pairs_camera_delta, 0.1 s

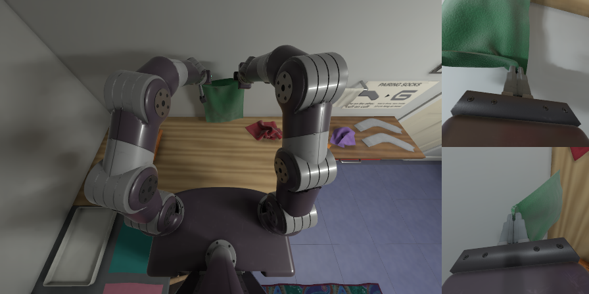R 97 -320 699, -1 -30 95, 0 95 30, 4. L -87 -315 702, 1 -29 96, -100 1 1, 4. Base. Head 0 60. Camera 1653, 0 -50 -87

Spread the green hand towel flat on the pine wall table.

R: position x=+1 y=-23 z=+0 rotation rx=+4.9 ry=+0.8 rz=+0.1 grip=-4 | L: position x=-2 y=-23 z=+1 rotation rx=+5.0 ry=-0.9 rz=+0.1 grip=-4 | base forward=+0 left=+0 turn_left=+0.0
